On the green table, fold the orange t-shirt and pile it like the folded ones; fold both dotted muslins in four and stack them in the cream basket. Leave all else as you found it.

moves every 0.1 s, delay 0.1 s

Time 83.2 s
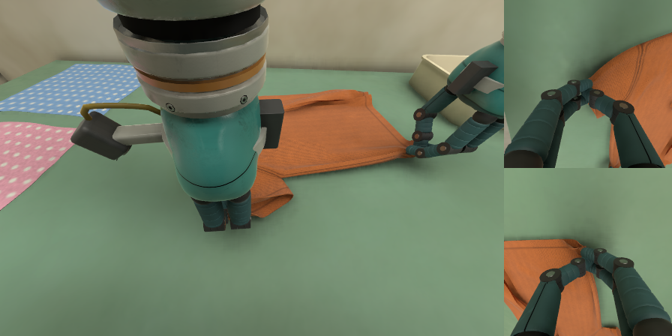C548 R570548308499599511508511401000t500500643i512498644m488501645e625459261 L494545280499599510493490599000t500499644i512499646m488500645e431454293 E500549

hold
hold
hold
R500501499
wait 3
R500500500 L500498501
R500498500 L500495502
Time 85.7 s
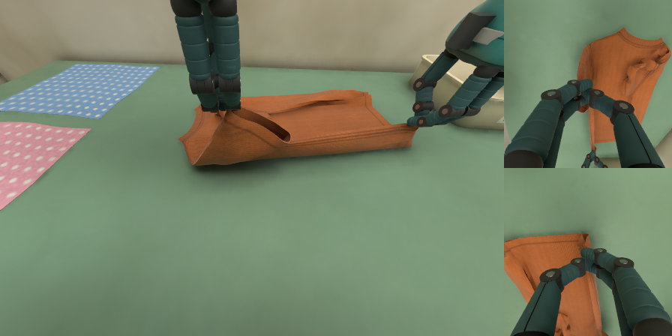C548 R569539317499600506508506400000t500500643i512498644m488501645e621455265 L492523302499600510493490599000t500498644i512499646m488500645e423439289 E500549

R499498510498500500500 L498495522
R500498511498500500500 L498495523
R499498511 L499496523
R499499511498500499500 L499497523501500500500
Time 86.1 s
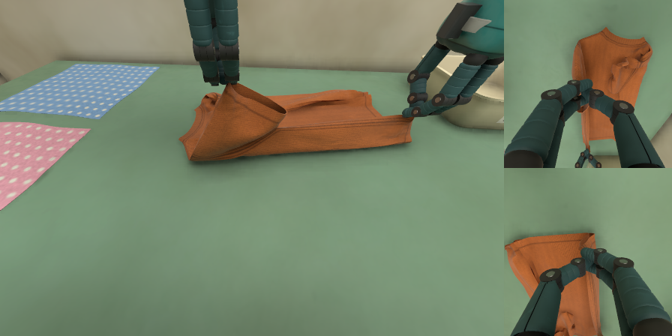C548 R569538321499600503508503400000t500500643i512498644m488501645e618456268 L491520312499600510493490599000t500498644i512499646m488500645e423440289 E500549

R500500511498500499500 L498499523
R500500511497500500500 L498500523
R499501511497500500500 L499502523501500500500
R499503511497500499500 L499504523
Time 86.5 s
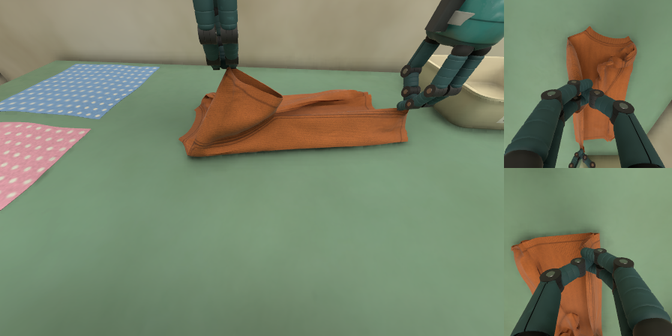C548 R568538327500600498508498400000t500500643i512498644m488501645e614458273 L490519323499599510493489599000t500498644i512499646m488500645e425442290 E500549

R499504511497500499500 L499506523501500500500
R500504511496500500500 L498507522
R499504511496500500500 L498508521502500500500
R499505510496500499500 L499509521
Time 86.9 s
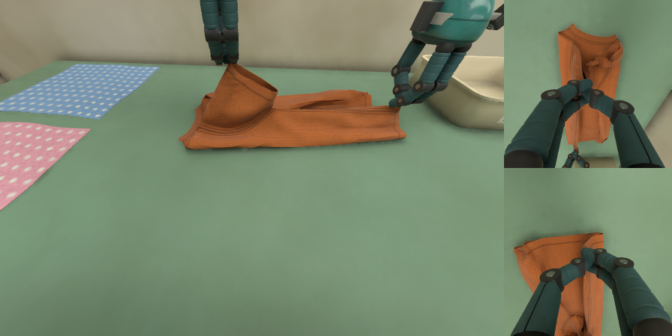C548 R568539331500600494508494400000t500500643i512498644m488501645e610459276 L490521332499599511493489599000t500498644i512499646m488500645e427445291 E500549

R499505509497500499500 L499510520503500500500
R500506509496500500500 L499512519504500500500
R500507509496500500500 L499514518504500500500
R499508509496500499500 L499516517504500500500
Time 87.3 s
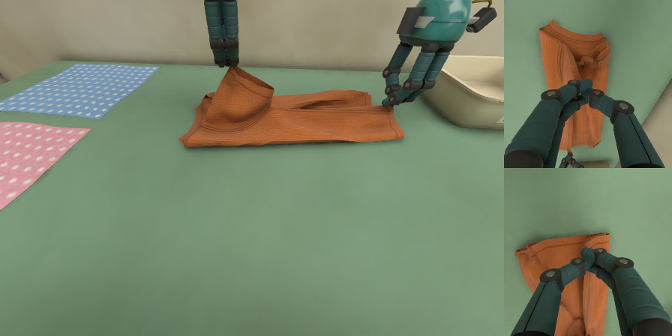C548 R568542335501599488508488401000t500500643i512498644m488501645e604462280 L489526341499599515493485599000t500498644i512499646m488500645e430449292 E500549

R499508509496500499500 L499517516504500500500
R500508508496500500500 L499517514504500500500
R500508506496500500500 L499517512503500500500
R500508505497500499500 L499515510503500500500
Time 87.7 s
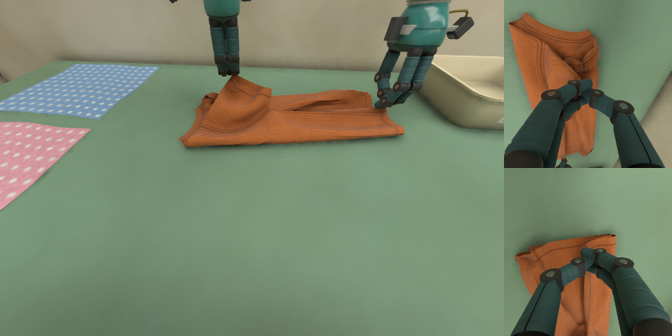C548 R567546339501598480508480402000t500500643i512498644m488501645e595467285 L489534348499598521493479598000t500498644i512499646m488500645e434455293 E500549

R500507504498500499500 L500512508503500500500
R500505503498500500500 L500511505502500500500
R500504502 L499509504502500500500
R499503502499500500500 L499506503
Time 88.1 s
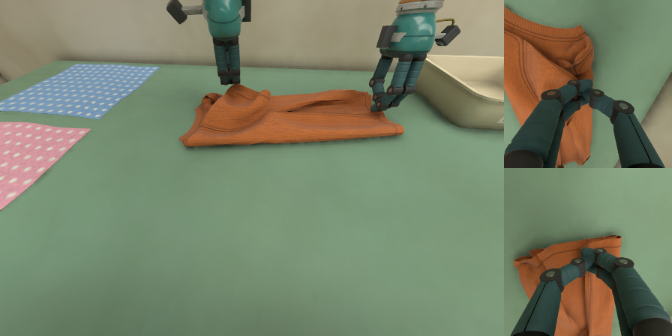C548 R567548340502597477508477403000t500500643i512498644m488501645e591469286 L489539352499597524493476597000t500498644i512499646m488500645e435458293 E500549

L500503501
hold
hold
hold
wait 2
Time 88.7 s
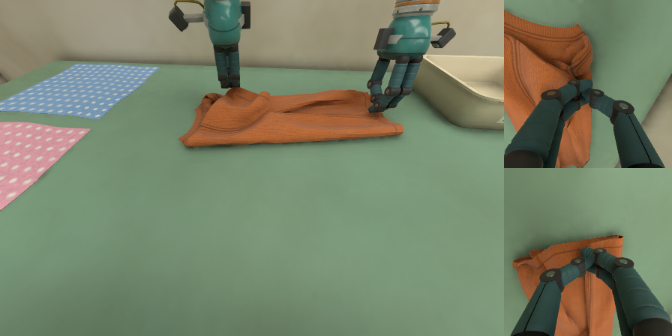C548 R567549341502597476508476403000t500500643i512498644m488501645e590470287 L488541352499597525493475597000t500498644i512499646m488500645e435459293 E500549

R500500501
hold
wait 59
L500503501
R500501501 L500507502501500501500
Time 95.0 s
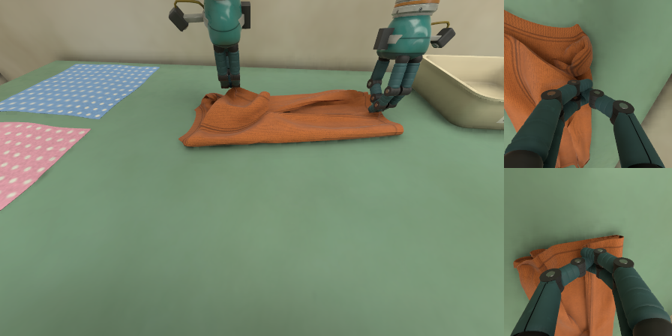C548 R567549341502597476508476403000t500500643i512498644m488501645e590470287 L488541353499597525493475597000t500498644i512499646m488500645e435459293 E500549

R500502502 L500509502
R500502502 L500509503501500500500
R500502502 L499509503e503503500
R500502501 L499510503501500500500
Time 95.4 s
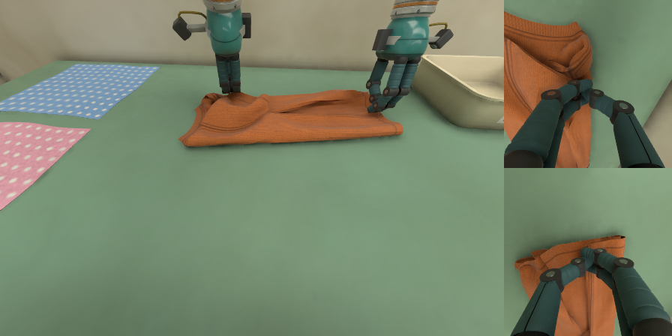C548 R567550342502597476507476403000t500500643i512498644m488501645e588471287 L488545353498597526493474596000t500498644i512499646m488500645e437461293 E500549

R500502501 L500508503502500500500
R500502501 L500508502
hold
hold
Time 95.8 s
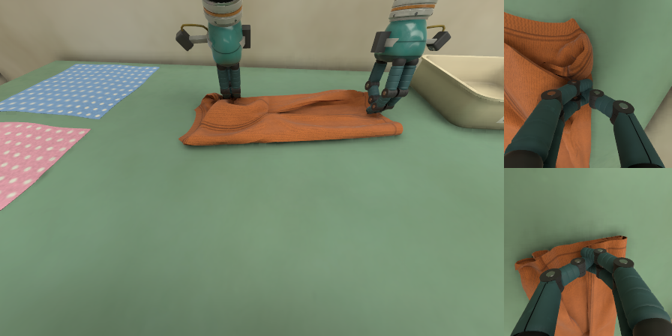C548 R567550342502597476508476403000t500500643i512498644m488501645e588471287 L488548355498596528493472596000t500498644i512499646m488500645e437463293 E500549

L500500500
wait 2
Rt500515491i500492495 Lt500484490i500515492m500514493
Rt500507495i500499498m500495497 Lt500492494i500507495m500506496
Rt500491501i500512502m500509501 Lt500509500i500493499m500491500
Rt500480503i500518503m500517502 Lt500518501i500484500m500481501
Rt500480503i500519503m500517502 Lt500520502i500483501
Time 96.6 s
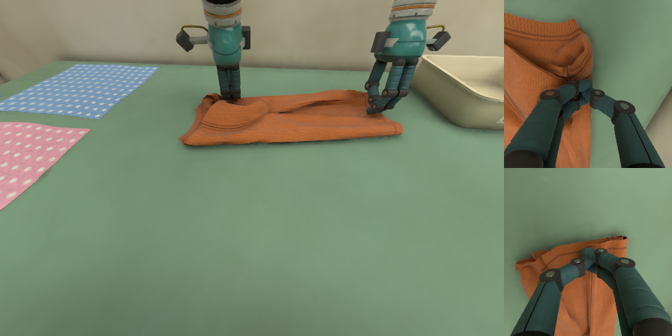C548 R567550342502597476508476403000t500498642i512500643m488504644e588471287 L488548355498596528493472596000t500501642i512496645m488497645e438463293 E500549

Rt500483503i500517503 Lt500517503m500486502
hold
hold
hold
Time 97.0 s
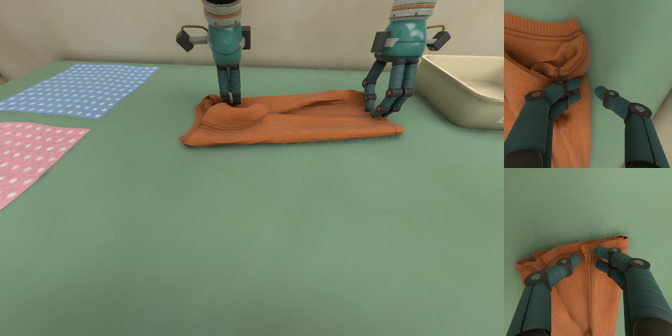C548 R567550342502597476508476403022t500480645i512518646m488519647e588471287 L488548355498596528493472596022t500520645i512481646m488481647e438463293 E500549

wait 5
R500499500
R500496500501500500500 L500497500
R500492500503500500500 L500493500
R500489500504500500500 L500489500
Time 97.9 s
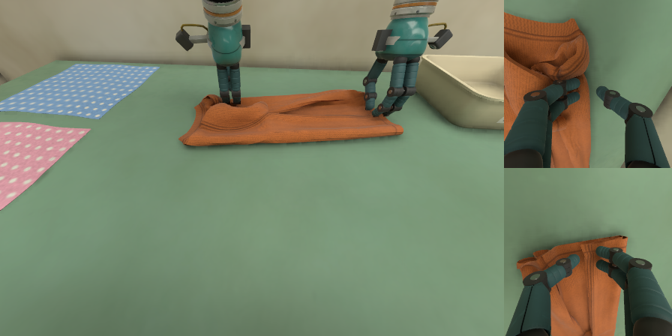C548 R567549342502597477507477403023t500479645i512520646m488520647e588471287 L488547355498596528493472596024t500521646i512480646m488480647e437463293 E500549

R500486500505500501500 L501488500
R500486501505500501500 L501487500
R500487502505500500500 L500488500
R499489504505500500500 L498489499499500500500
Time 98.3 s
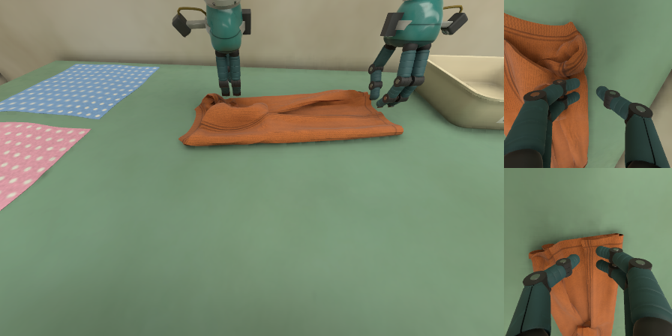C548 R567543343501599486508486401023t500479645i512520646m488520647e595465285 L488541355498596528493472596024t500521646i512480646m488480647e436459293 E500549

R498490506506500501500 L496489497497500500500
R498491508505500501500 L494489495497500500500
R498492511505500500500 L493490494497500500500
R496493513505500500500 L490491492497500500500
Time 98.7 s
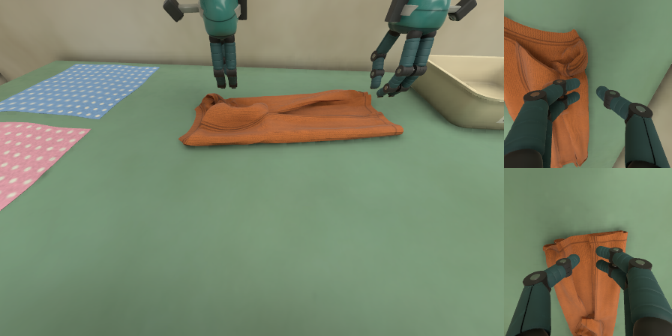C548 R566539346500600493508493401024t500479645i512520646m488520647e597463284 L487537353498597525493475597024t500521646i512480646m488480647e434457293 E500549

R496493514505500501500 L490492491497500500500
R497495513505500501500 L491494492498500500500
R497497510504500500500 L493496494498500500500
R499499505 L496498497
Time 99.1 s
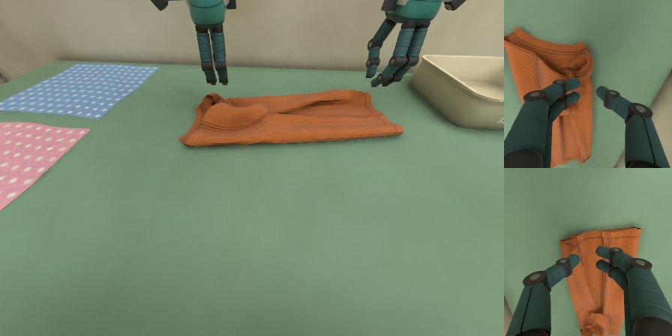C548 R565537351500600500508500400024t500479645i512520646m488520647e596462285 L483534349498598521493479598024t500521646i512480646m488480647e429454293 E500549

hold
R500500500
hold
R499500501t500504500i500496500m500496500 Lt500496500i500503501m500505500
R499502504t500503499i500498499m500497499 L498502500499500500500t500495500i500504501
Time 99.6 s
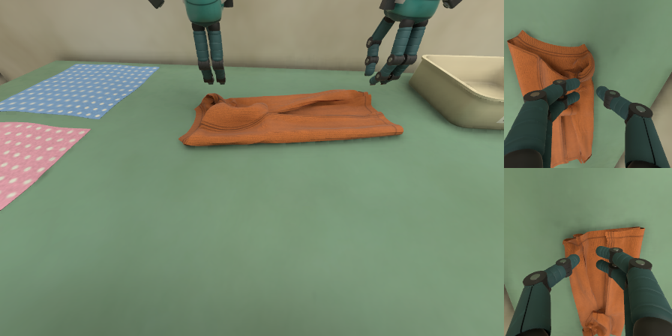C548 R565536353500600501508501400022t500480645i512519646m488519647e595462285 L482534349498598520493480598023t500520646i512481646m488481647e428453292 E500549

R499504507t500510497i500493498m500492498 L495504501i500504500
R499506510501500500500t500502500i500499500m500498500 L493507502498500499500t500495498i500504498m500504498
R498507513t500507498i500494499m500494499 L492509503497500499500t500499500i500502500m500501500
R498508512502500500500t500498502i500500501m500501501 L492511502496500500500
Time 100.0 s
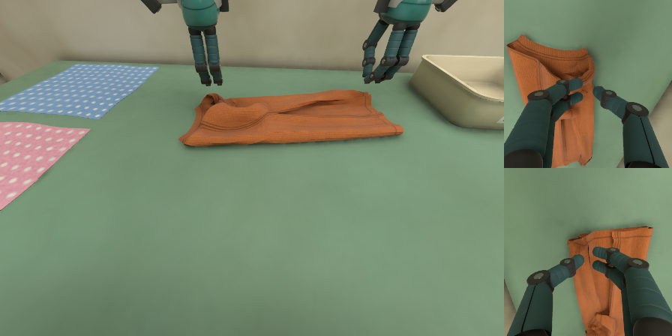C548 R564538356500600502508502400012t500485644i512515646m488514646e592464287 L480536349499598518493482598012t500515645i512485646m488486646e427455292 E500549

R498509510t500503499i500498499m500497499 L494511501497500500500
R500510506t500497502i500502501m500502501 L496511502498500500500
R500510503501500500500m500502501 L498512501498500500500
R500511502 L500513500
